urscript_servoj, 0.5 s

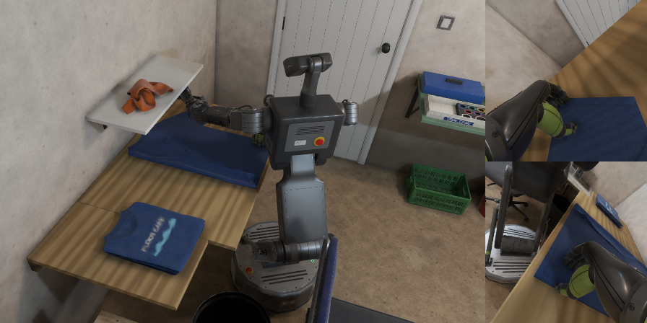R joints 54 9 -71 83 91 -91 -80, 329 56 16, -2 0 -100, -86 51 2, 41, tips 15 19 124, 21 75 126, 4 75 125, -13 75 122, -28 77 109. L joints 65 37 -61 33 93 -49 -48, 660 397 16, 4 4 -100, -88 48 -2, 45, tips 15 -16 124, 21 -76 125, 4 -77 126, -13 -77 121, -28 -79 109. Torso joints 412. Base. Camera -1285 633 1327, 73 -21 -65, -22 -97 7
servoj([0.9407, 0.1489, -1.2424, 1.4567, 1.5856, -1.5861, -1.3956]) # right
rq_move(146) # right
set_thumb([0.015, 0.019, 0.124]) # right
set_index([0.021, 0.075, 0.126]) # right
set_middle([0.004, 0.075, 0.125]) # right
set_ring([-0.013, 0.075, 0.122]) # right
set_little([-0.028, 0.077, 0.109]) # right
servoj([1.1329, 0.6438, -1.0607, 0.5738, 1.6262, -0.8636, -0.8427]) # left
rq_move(135) # left
set_thumb([0.015, -0.016, 0.124]) # left
set_index([0.021, -0.076, 0.125]) # left
set_middle([0.004, -0.077, 0.126]) # left
set_ring([-0.013, -0.077, 0.121]) # left
set_little([-0.028, -0.079, 0.109]) # left
set_torso([0.412])
set_base([0.000, 0.000, 0.0000])

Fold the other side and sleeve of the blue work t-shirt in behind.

servoj([0.9337, 0.1474, -1.2457, 1.4590, 1.5821, -1.5815, -1.3926]) # right
rq_move(181) # right
set_thumb([0.015, 0.026, 0.125]) # right
set_index([0.021, 0.066, 0.126]) # right
set_middle([0.004, 0.068, 0.125]) # right
set_ring([-0.013, 0.067, 0.122]) # right
set_little([-0.028, 0.068, 0.109]) # right
servoj([1.1180, 0.6553, -1.0574, 0.5905, 1.6290, -0.8572, -0.8429]) # left
rq_move(165) # left
set_thumb([0.015, -0.021, 0.124]) # left
set_index([0.021, -0.070, 0.125]) # left
set_middle([0.004, -0.069, 0.126]) # left
set_ring([-0.013, -0.070, 0.121]) # left
set_little([-0.028, -0.070, 0.109]) # left
